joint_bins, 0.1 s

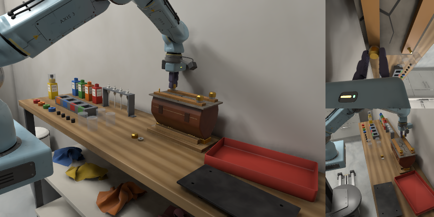R joints 27 49 35 76 -50 75 -112, 665 -86 186, 0 0 -100, -98 -21 0, 24. Torso joints 541. Base. Camera -27 -654 350, 72 63 -28, 67 -74 5

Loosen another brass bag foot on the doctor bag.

134 132 140 126 115 134 91 0 128 128 128 128
